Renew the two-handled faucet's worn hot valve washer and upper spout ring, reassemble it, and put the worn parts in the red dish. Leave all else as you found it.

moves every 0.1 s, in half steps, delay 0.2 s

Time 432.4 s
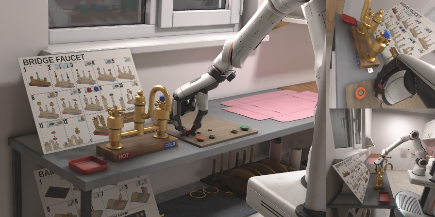C515 R526634678500600500400500505010t521551676i534584678m508581677r485561579l469559572e595510606

hold
R499498499
hold
R501498499
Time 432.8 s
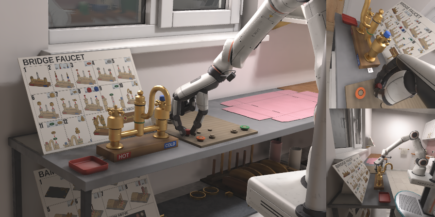C515 R525634678500600500400500505010t521551676i534583678m508581677r485561579l469559572e595510606

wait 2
Rt500504498i500498499m500498499
Rt500501500i500499500m500499500
R501500499t500499500i500501500m500501500
Rt500499500i500502500m500502500
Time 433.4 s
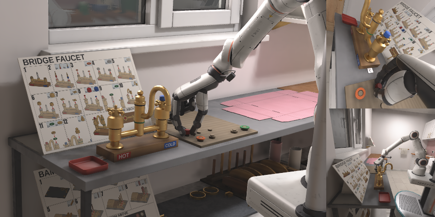C515 R525634678500600500400500505010t521551676i534583678m508581677r485561579l469559572e595510606

Rt500498500i500503500m500503500
Rt500497500i500503500m500503500
Rt500494500i500505500m500506500r500498505l501498504
R501500499t501494500i499503500l500498504
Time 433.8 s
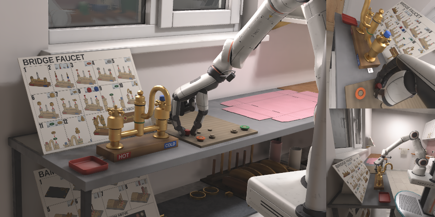C515 R525634678500600500400500505015t521549677i534586678m508583677r485561579l469559572e595510606

R501502499m501504500r500498509l501497508
R501498499r500498507l500499505
Rr500500505l501500504
Rr500500503l501500502
